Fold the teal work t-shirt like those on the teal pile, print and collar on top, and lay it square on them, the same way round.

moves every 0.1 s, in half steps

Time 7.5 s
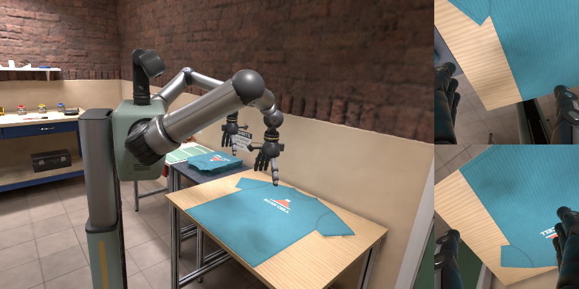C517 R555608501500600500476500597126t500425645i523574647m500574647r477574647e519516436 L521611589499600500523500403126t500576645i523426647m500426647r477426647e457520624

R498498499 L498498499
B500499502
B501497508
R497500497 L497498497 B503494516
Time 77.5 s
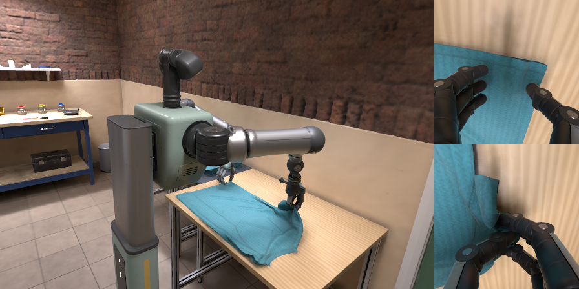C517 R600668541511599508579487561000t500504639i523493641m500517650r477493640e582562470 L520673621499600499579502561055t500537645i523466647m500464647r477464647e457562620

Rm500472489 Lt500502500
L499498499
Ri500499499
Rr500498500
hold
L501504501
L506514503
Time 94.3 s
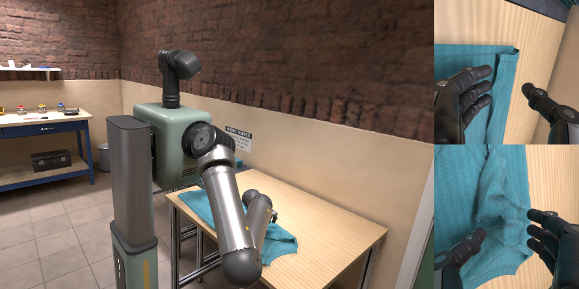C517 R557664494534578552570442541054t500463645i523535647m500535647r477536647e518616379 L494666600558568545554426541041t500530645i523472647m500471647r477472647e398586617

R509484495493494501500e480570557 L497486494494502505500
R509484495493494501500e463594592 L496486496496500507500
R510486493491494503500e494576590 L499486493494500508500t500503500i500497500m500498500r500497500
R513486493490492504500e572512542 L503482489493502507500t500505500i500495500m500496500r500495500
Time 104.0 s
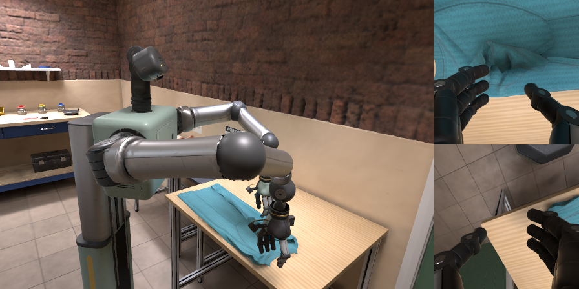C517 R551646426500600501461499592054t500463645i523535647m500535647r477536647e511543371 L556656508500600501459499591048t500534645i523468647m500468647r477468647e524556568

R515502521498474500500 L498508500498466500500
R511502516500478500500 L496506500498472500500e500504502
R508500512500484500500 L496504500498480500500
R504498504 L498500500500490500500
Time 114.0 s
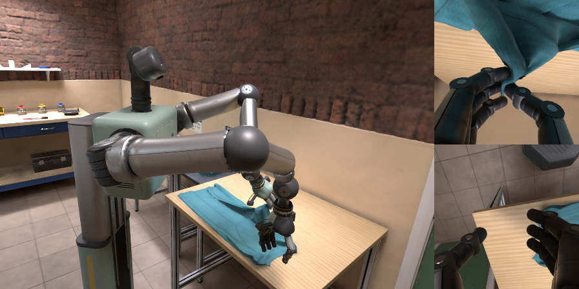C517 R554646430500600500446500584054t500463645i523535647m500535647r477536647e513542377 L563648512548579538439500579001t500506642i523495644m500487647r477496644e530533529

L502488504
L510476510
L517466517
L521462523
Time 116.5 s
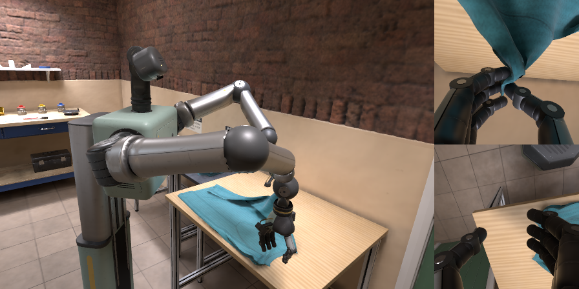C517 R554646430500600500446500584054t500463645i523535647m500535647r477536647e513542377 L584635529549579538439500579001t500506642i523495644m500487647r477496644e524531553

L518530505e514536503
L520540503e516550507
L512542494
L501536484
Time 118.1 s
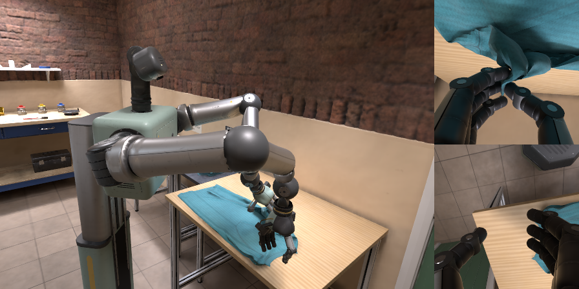C517 R554646430500600500446500584054t500463645i523535647m500535647r477536647e513542377 L563653508551577539439500579001t500506642i523495644m500487647r477496644e533542526

L459524470e503516436
L459528472502500498500e499516430
L461532476e495518428
L463534477502500498500e496528438
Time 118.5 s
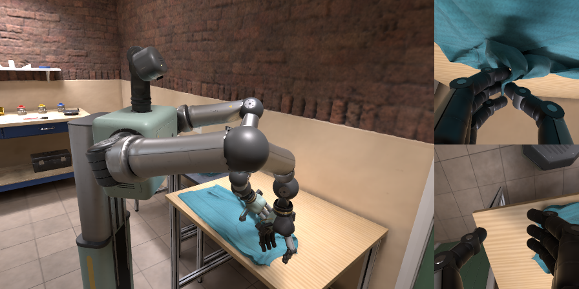C517 R554646430500600500446500584054t500463645i523535647m500535647r477536647e513542377 L555659502552575540439500579001t500506642i523495644m500487647r477496644e533545511

R498498500 L473528481e498530458
L480520487500500498500
L488508496
hold
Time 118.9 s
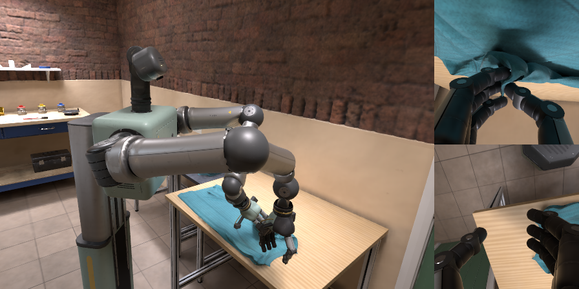C517 R554646430500600500446500584054t500463645i523535647m500535647r477536647e513542377 L551664499553574541439500579001t500506642i523495644m500487647r477496644e532550504

L498500502
hold
hold
L498498500
hold
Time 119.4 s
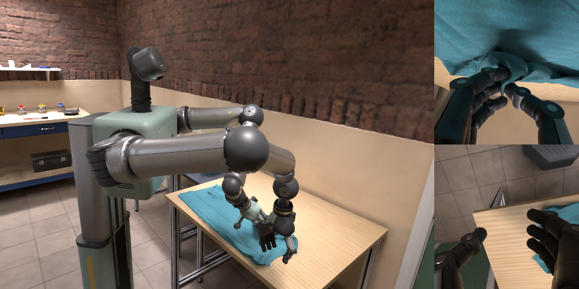C517 R554646430500600500446500584054t500463645i523535647m500535647r477536647e513542377 L551664499553575540439500579001t500506642i523495644m500487647r477496644e532550504

L490500496
L476504489e493508472
L472506487t500496498i500499500m500507498r500498500e491506468
Lt500508501i500490502m500497500r500488502e495502482
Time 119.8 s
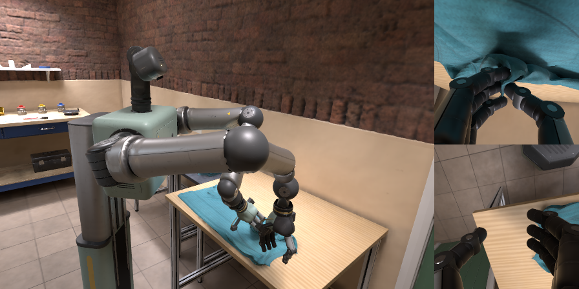C517 R554646430500600500446500584054t500463645i523535647m500535647r477536647e513542377 L547665497553574540439500579002t500506643i523494645m500487647r477495644e531550499

L494498500500498500500t500522502i500481502m500487500r500481502
L498498502t500525503i500477502m500483500r500480502
Lt500521502m500485500r500483501
Lt500512500i500490500m500492500
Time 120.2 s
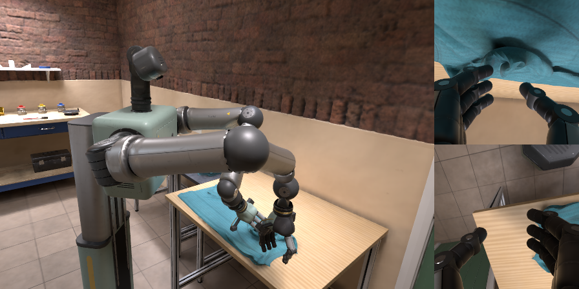C517 R554646430500600500446500584054t500463645i523535647m500535647r477536647e513542377 L547665497553574541438500579040t500529645i523472647m500471647r477473647e531550498

hold
hold
Lt500501500
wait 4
R496498502500492500500t500499500i500501500m500501500 L496486498498500504500m500499500r500499500
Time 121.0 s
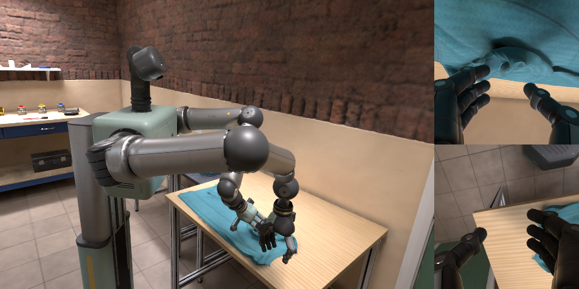C517 R554646430500600500446500584054t500463645i523535647m500535647r477536647e513542377 L547665497553574541438500579045t500533645i523469647m500470647r477470647e531550499

R494498504500482500500t500498500r500501500 L494472496494500508500t500501500i500498500m500498500r500498500
R494498508500474498500i500502500m500502500r500502500 L494460496489502514500t500502500
R492498512500468498500i500501500m500501500r500501500 L498454496487500518500
R491498514500464500500t500498500i500502500m500502500r500502500 L504460494483494515500t500502500i500498500m500498500r500498500
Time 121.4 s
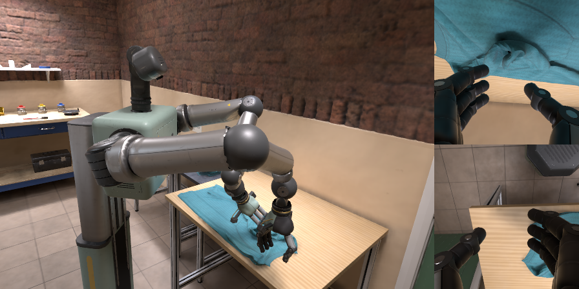C517 R553646431500600500432500573057t500462645i523537647m500537647r477537647e513541377 L546657496546582535439500579048t500534645i523468647m500468647r477468647e532540509

R491500516500464500500 L510472494481488515500
R491500516500464500500 L524478495479482515500t500503500i500498500m500497500r500497500
R489502516500464500500 L538482493479478513500t500502500m500498500r500499500
R489504518500464500500 L548484494480476511500t500503500i500497500m500497500r500498500e501510574
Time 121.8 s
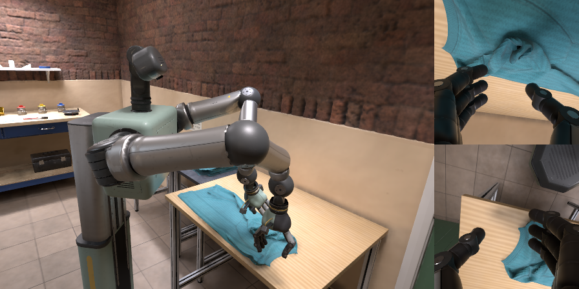C517 R552647435500600500414500551059t500461645i523538647m500538647r477538647e514540380 L551653494532591527429504570052t500535645i523466647m500466647r477466647e531535525

R489504520500466500500e505492522 L554486496480476511500t500502500i500498500m500499500e501522570
R489504522500464500500 L558488498478476511500t500503500i500497500m500497500r500497500
R489504524500464500500 L558490498478476511500t500502500i500499500m500499500r500498500
R489504522500464500500 L552494498480476511500t500503500i500498500m500497500r500497500
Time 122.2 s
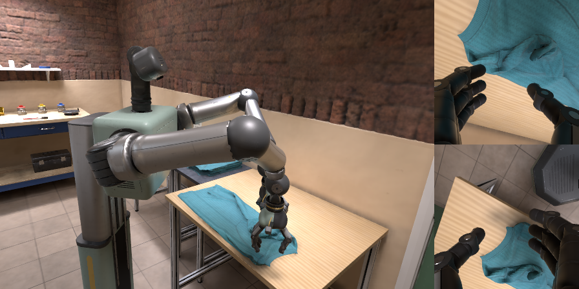C517 R550648439500600500403500526059t500461645i523538647m500538647r477538647e515538384 L564650493520597517417507555056t500538645i523464647m500464647r477464647e531539538

R489504522500464500500 L544496498482474509500i500498500
R489506522500464500500 L540496498486470507500
R491506524502464500500 L534498497492468506500
R493504526502464500500 L530500497494470504500
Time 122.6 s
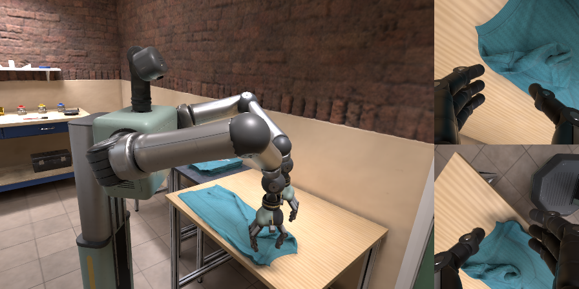C517 R548649445500600500400500499059t500461645i523538647m500538647r477538647e516538389 L573650492510599510407506535060t500539645i523462647m500462647r477462647e532542541

R495506526500464500500 L530500497494468502500
R497506528500466500500 L530502499492468502500e507514484
R497506530500464500500 L528504499492468504500
R497506532500464500500e504496540 L526504499494468504500
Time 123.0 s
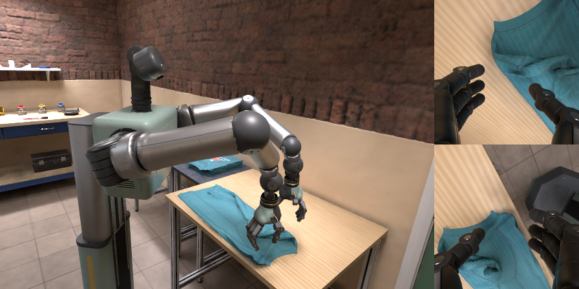C517 R548651451500600500404500471059t500461645i523538647m500538647r477538647e517537395 L580651492506600506401505511060t500540645i523462647m500462647r477462647e533546538

R497508534500464500500 L524506501494468504500
R499506534500464500500 L524506501492468504500e506532492
R501506534502466500500 L520508501492470504500e506540496
R499506528502472500500 L514508501496476502500
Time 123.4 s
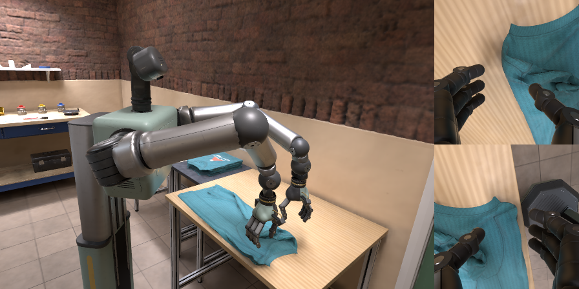C517 R548653459500600500415500447059t500461645i523538647m500538647r477538647e517537404 L586653492501600502401501487060t500540645i523462647m500462647r477462647e534552537

R499504520500480498500 L508506500498482502500
R498500508500490498500 L502502500498490500500
hold
hold
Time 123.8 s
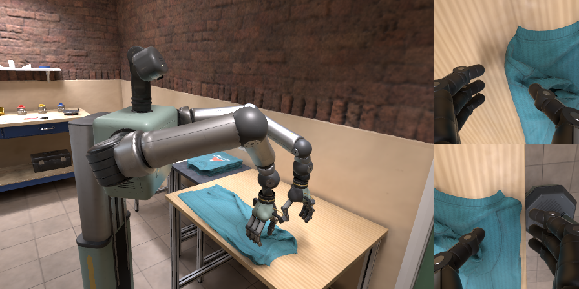C517 R548654462500600500421500439059t500461645i523538647m500538647r477538647e517537407 L587654492500600500402500478060t500540645i523462647m500462647r477462647e534554537

R498498500500500500500
hold
hold
hold
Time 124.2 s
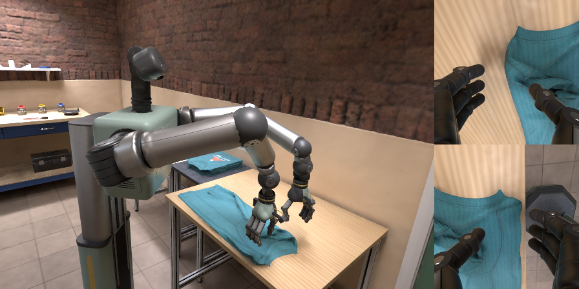C517 R548654462500600500421500439059t500461645i523538647m500538647r477538647e517537407 L587654492500600500402500478060t500540645i523462647m500462647r477462647e534554537

L496496498
hold
L496496498
hold
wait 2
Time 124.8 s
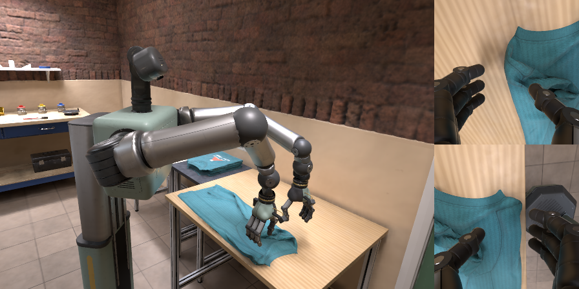C517 R548654462500600500421500439059t500461645i523538647m500538647r477538647e517537407 L587654492500600500402500478060t500540645i523462647m500462647r477462647e534554537

R496510500 L492510498
R492524504t500501500i500499500m500499500r500499500 L488522496t500499500m500501500r500501500
R490538508t500504500i500498500m500498500r500498500 L486538493
R490548510t500502500 L484548493
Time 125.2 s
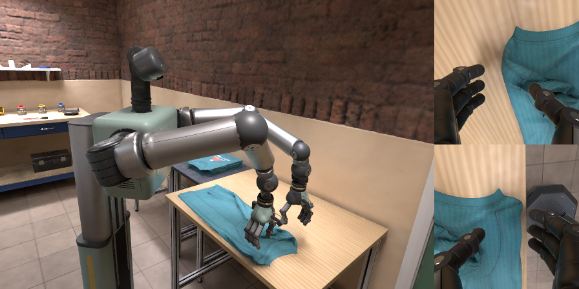C517 R547659463500600500421500439058t500462645i523537647m500537647r477537647e519541408 L586658491500600500402500478060t500539645i523462647m500462647r477462647e535557537

R492552508t500504500i500498500m500498500r500498500 L486552495i500501500
R494554504t500500499m500499500e512560504 L490554498500500502500
R498554500t500499500 L494554498e503552484
R496554498t500499500 L496554498e501552486
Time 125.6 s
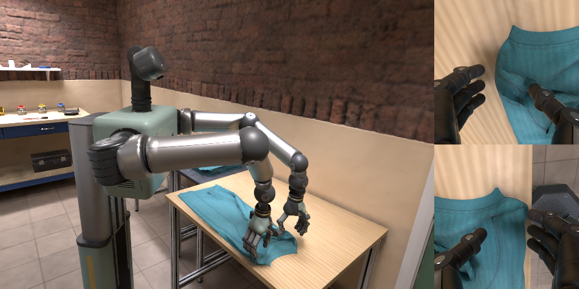C517 R546671464500600500421500439055t500463645i523536647m500536647r477536647e521552410 L584671491499600500402499478059t500539645i523463647m500463647r477463647e535565536

R496542498 L496542500e501536486
R498528500 L498528500e498524488
R498514500 L498512500e498512490
Le498506494
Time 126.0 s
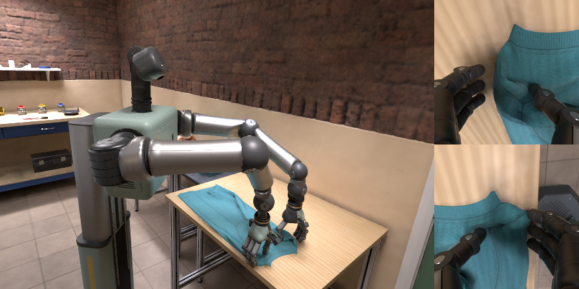C517 R546678464500600500421500439055t500463645i523536647m500536647r477536647e521557411 L584678491499600500402499478059t500539645i523463647m500463647r477463647e535571535

L498498498
hold
hold
hold
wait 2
